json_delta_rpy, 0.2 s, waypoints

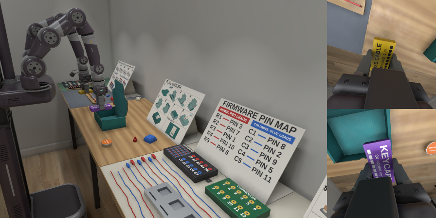R 371 -169 947, 0 0 -100, 0 -100 0, 55. L 366 230 945, 0 1 -100, 15 -99 -1, 47. Base. Camera 63 -1483 1396, 46 82 -34, 88 -48 1

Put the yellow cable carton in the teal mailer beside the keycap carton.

{"right": {"position": {"x": 0.1, "y": -0.4, "z": 0.0}, "grip": 0.54}, "left": {"position": {"x": 3.3, "y": -43.8, "z": -0.8}, "rotation": {"roll": -0.7, "pitch": 0.0, "yaw": -6.5}, "grip": 0.46}}
